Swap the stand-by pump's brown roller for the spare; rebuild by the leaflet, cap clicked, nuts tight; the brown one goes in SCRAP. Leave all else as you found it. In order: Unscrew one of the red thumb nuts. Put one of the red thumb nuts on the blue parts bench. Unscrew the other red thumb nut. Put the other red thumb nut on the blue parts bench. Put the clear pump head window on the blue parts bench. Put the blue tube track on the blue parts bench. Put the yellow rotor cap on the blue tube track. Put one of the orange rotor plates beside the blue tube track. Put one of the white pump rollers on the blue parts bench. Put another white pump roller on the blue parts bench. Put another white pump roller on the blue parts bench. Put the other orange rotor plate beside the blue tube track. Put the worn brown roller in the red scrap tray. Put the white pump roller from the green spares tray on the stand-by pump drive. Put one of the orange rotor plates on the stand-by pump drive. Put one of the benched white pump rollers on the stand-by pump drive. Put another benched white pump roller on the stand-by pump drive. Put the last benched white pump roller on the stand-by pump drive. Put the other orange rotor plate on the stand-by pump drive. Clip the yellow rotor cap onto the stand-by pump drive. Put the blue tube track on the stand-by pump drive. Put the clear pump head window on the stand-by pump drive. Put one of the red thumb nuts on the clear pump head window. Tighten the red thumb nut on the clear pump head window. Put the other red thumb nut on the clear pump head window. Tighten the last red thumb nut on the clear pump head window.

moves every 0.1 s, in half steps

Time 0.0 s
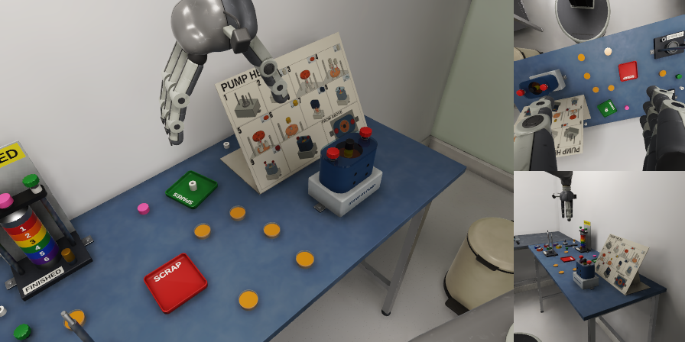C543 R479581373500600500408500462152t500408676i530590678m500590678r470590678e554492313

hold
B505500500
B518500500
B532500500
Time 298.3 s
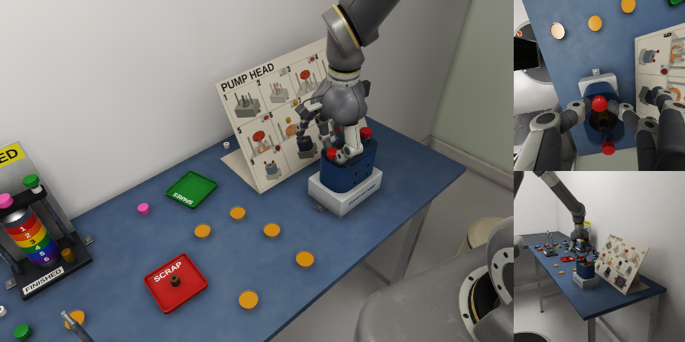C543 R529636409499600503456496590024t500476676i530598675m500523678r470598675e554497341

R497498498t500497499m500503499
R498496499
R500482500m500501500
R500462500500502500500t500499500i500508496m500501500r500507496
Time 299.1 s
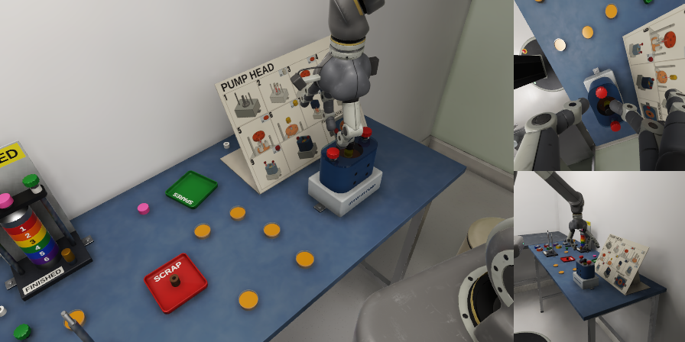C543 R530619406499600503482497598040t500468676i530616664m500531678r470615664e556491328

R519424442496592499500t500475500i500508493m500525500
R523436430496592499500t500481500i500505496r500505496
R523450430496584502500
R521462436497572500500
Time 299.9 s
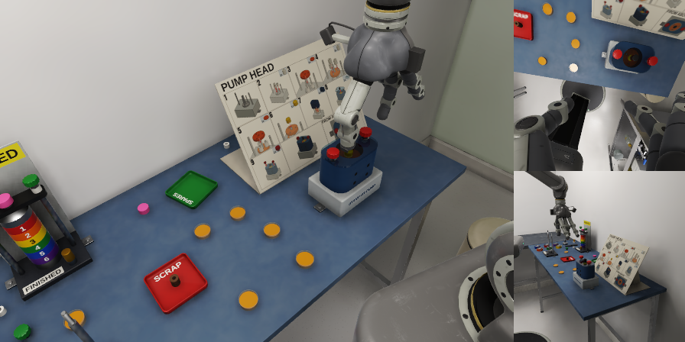C543 R537601383499600501569500572089t500443676i530625657m500555678r470624658e566486300

R502506497498500499500
R500502500
hold
hold
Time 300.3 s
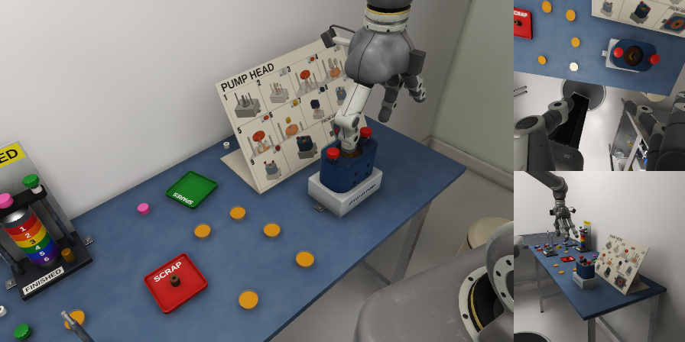C543 R538602383500600500569500572089t500443676i530625657m500555678r470624658e565486300

hold
hold
hold
hold
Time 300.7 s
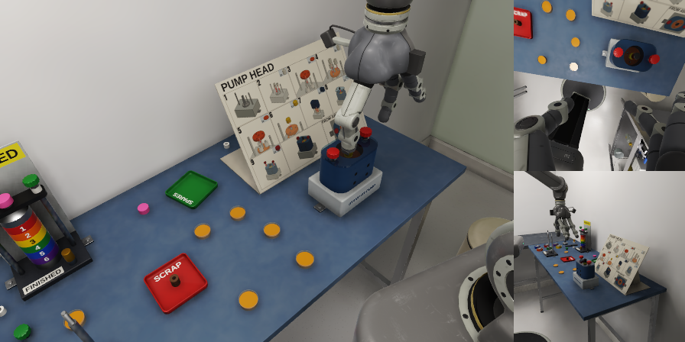C543 R538602383500600500569500572089t500443676i530625657m500555678r470624658e565486300

hold
hold
hold
hold
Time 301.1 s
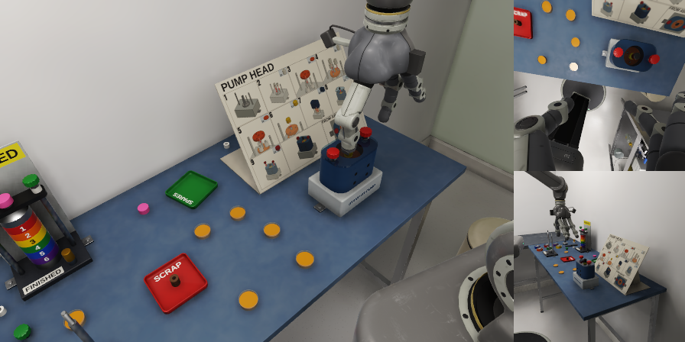C543 R538602383500600500569500572089t500443676i530625657m500555678r470624658e565486300

done
